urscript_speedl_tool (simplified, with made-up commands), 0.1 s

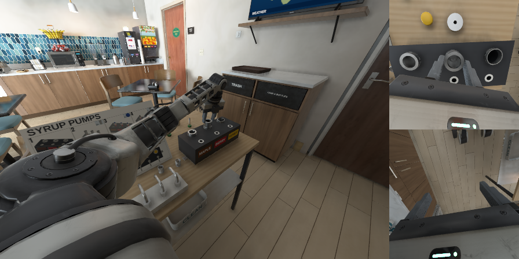R 373 32 -98, 0 100 0, -67 0 74, 110. L 73 326 612, -11 97 23, 91 0 41, 43. Base. Head 48 32. Camera 477, 0 54 84, 100 0 0

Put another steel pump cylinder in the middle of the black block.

right: speedl(in_tool([0.000, 0.000, 0.000, 0.00, 0.00, 0.00]), a=5)
right: rq_move(0)
left: speedl(in_tool([-0.014, 0.000, 0.054, 0.00, 0.00, 0.00]), a=5)
left: rq_move(179)
set_base([0.000, 0.000, 0.00])
set_head([0.00, 0.00])
